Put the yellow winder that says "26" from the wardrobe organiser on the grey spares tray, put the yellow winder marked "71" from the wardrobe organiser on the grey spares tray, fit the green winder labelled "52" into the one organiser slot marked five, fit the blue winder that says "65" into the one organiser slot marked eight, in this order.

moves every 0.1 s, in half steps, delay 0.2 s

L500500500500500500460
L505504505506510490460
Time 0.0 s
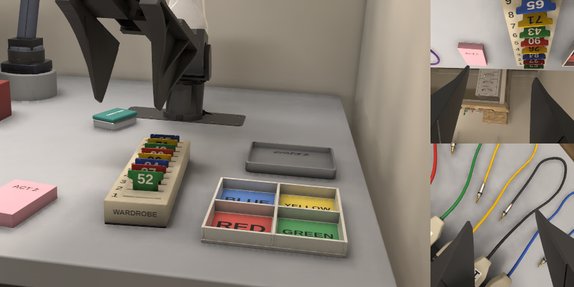C518 R325533433514579441432464436075 L475536398476580444590497457075

L515510511514526474460
L525514510522544457460
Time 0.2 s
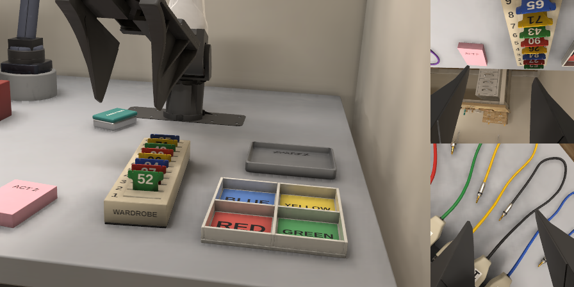C518 R325533433514579441432464436075 L475536398476580444590497457053

L532516506531560443500
L537512499534568436500
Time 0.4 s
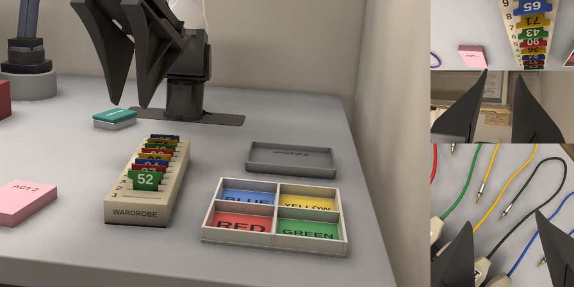C518 R325533433514579441432464436075 L476537399477583449587494451028

L538508497537574431500
L540506496537574431500
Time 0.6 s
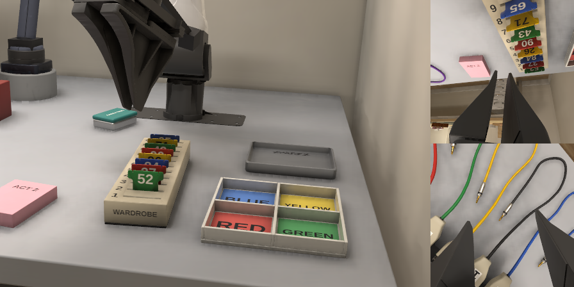C518 R325533433514579441432464436075 L477538398481588457578487439013

L539504492536576429500
L539502492536576429500
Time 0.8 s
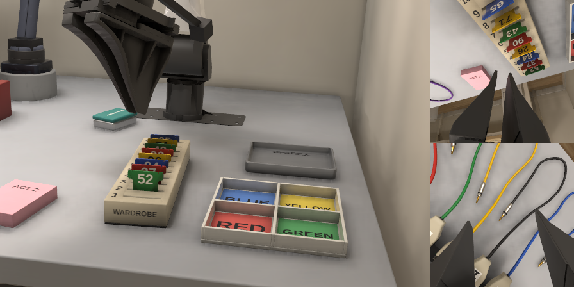C518 R325533433514579441432464436075 L479539396488593466565482426013

L540502488536576429500
L537502485537574431500
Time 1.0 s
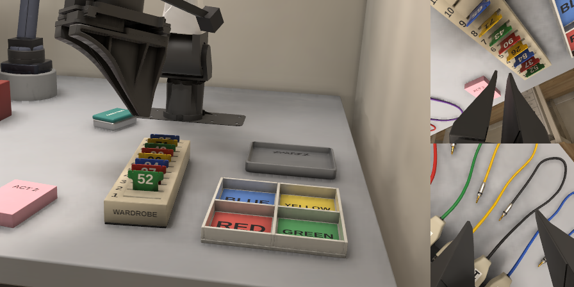C518 R325533433514579441432464436075 L480540395496596474549479416013

L535502481535572432500
L530502478532568437500
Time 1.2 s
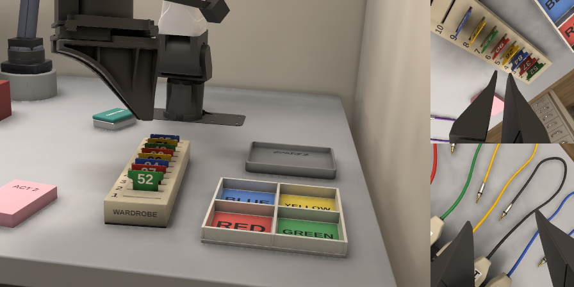C518 R325533433514579441432464436075 L481540394504598479536479409013

L523502478529564441500
L516506482523550453500
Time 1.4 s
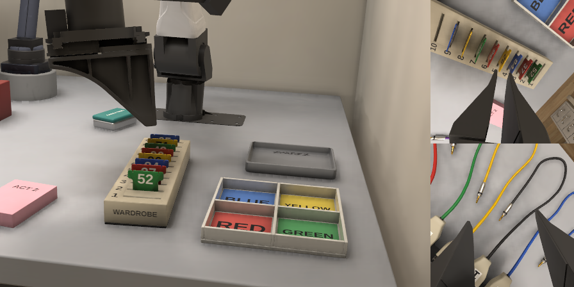C518 R325533433514579441432464436075 L483542392517598486514483402013

L507512488519532469500
L502512493514518480500
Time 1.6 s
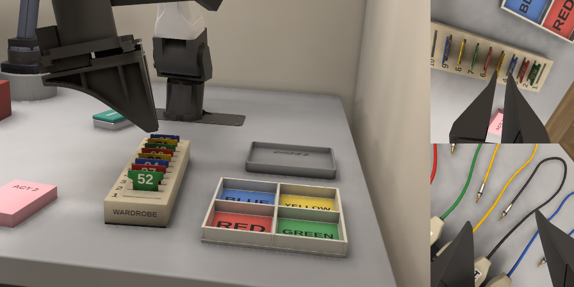C518 R325533433514579441432464436075 L483543391526596489500489401013

hold
hold
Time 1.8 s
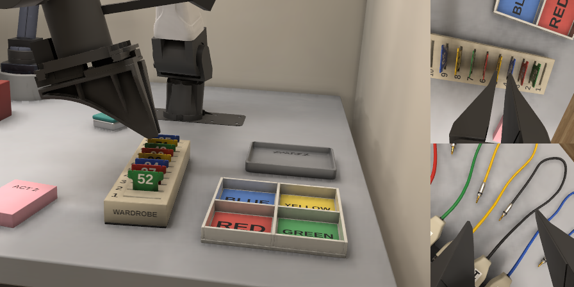C518 R325533433514579441432464436075 L484544391530595491494492400013

hold
L502498493
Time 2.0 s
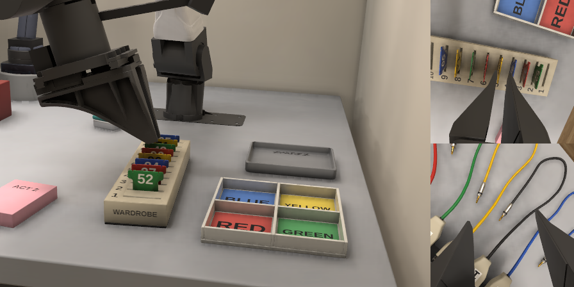C518 R325533433514579441432464436075 L484545391531595492494493400013

L504512493504502493500
L508526490504500491500
L508536492506500490500
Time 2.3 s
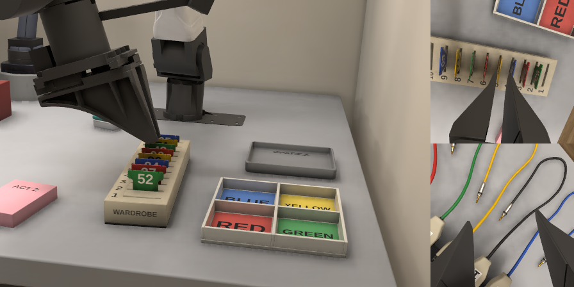C518 R325533433514579441432464436075 L484545391531595492494493400013

L508538490508500490500
L506536490506500490500
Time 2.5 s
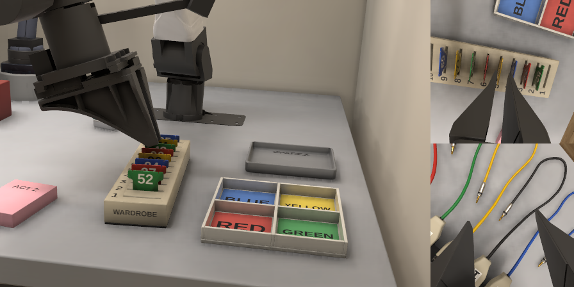C518 R325533433514579441432464436075 L484547391532594494494496400013

L503534489504502493500
L503526487502502493500
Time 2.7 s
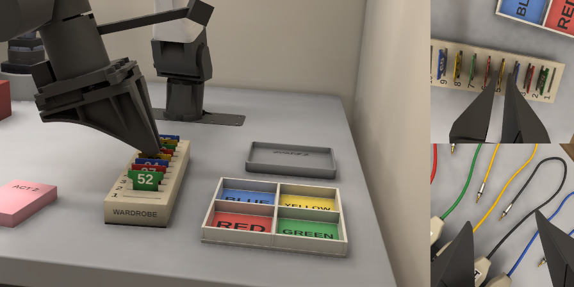C518 R325533433514579441432464436075 L484549391534594497494499400013

L503520487
L503516489
